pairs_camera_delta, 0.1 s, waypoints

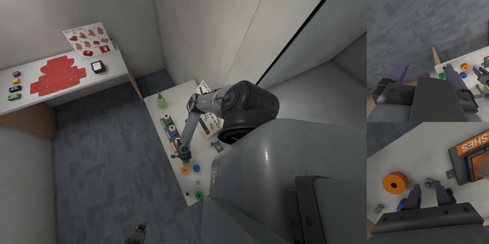R 13 299 992, 0 41 91, -19 -90 40, 37. L -193 548 585, 0 41 91, 18 -90 40, 94. Base. Head -80 66. Camera 1072, 0 -41 -91

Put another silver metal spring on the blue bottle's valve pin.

R: position x=-1 y=+3 z=+9 rotation rx=-0.2 ry=-0.9 rz=+0.4 grip=-3 | L: position x=+0 y=+0 z=+1 | base forward=+0 left=+0 turn_left=-0.1 | head pan=+0.1 tilt=+0.0
